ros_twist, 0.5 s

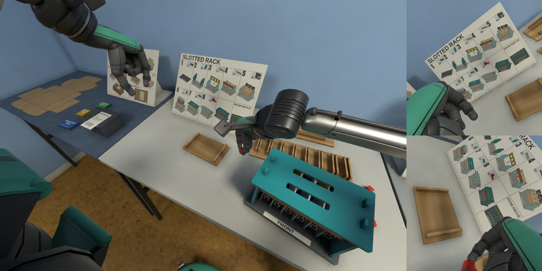R 453 102 937, 0 1 -100, 80 60 1, 4, tips 15 34 124, 16 59 125, 7 45 63, -10 43 56, -22 42 51. L 375 359 1126, -1 -1 -100, -100 0 1, 19, tips 15 -23 124, 15 -71 125, 7 -43 74, -10 -40 66, -21 -39 60. Base. Head 28 37. Camera 135 41 1291, 62 37 -69, 46 -88 -6

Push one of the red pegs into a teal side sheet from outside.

right_twist: {linear: {x: 0.011, y: -0.072, z: 0.054}, angular: {x: 0.00, y: 0.00, z: -1.14}}
right_gripper: {position: 0.000}
right_thumb: {thumb_x: 0.000, thumb_y: 0.000, thumb_z: 0.000}
right_index: {index_x: 0.000, index_y: 0.000, index_z: 0.000}
right_middle: {middle_x: 0.000, middle_y: 0.000, middle_z: 0.000}
right_ring: {ring_x: 0.000, ring_y: 0.000, ring_z: 0.000}
right_little: {little_x: 0.000, little_y: 0.000, little_z: 0.000}
left_twist: {linear: {x: 0.000, y: 0.000, z: 0.000}, angular: {x: 0.00, y: 0.00, z: 0.00}}
left_gripper: {position: 0.019}
left_thumb: {thumb_x: 0.000, thumb_y: 0.000, thumb_z: 0.000}
left_index: {index_x: 0.000, index_y: 0.000, index_z: 0.000}
left_middle: {middle_x: 0.000, middle_y: 0.000, middle_z: 0.000}
left_ring: {ring_x: 0.000, ring_y: 0.000, ring_z: 0.000}
left_little: {little_x: 0.000, little_y: 0.000, little_z: 0.000}
cmd_vel: {linear: {x: 0.000, y: 0.000}, angular: {z: 0.000}}
head: {pan: 0.00, tilt: 0.00}
